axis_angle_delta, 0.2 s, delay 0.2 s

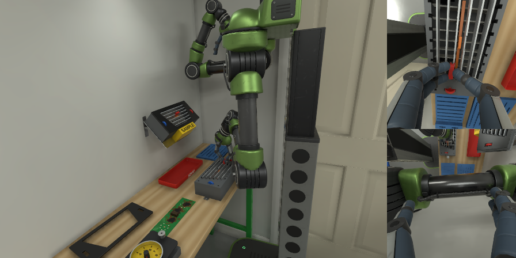R 253 -229 1513, 0 0 -100, 100 0 0, 126, tips 0 -75 146, 12 74 147, -12 74 147. L 229 -8 969, -3 -1 -100, 99 -13 -3, 4, tips 0 10 145, 12 -11 146, -12 -11 146. Base. Camera -54 969 1471, 40 -86 -31, -92 -40 -7

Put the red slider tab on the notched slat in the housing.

right position: 0.0 0.1 0.0
left position: 2.7 4.3 -1.0; rotation: 0.34 -0.85 0.41 1.9; gripper: 0.0; thumb: 0.0 -0.9 -0.4; index: 0.0 0.6 -0.2; middle: 0.0 0.6 -0.2
base: 0.0 0.0 0.0
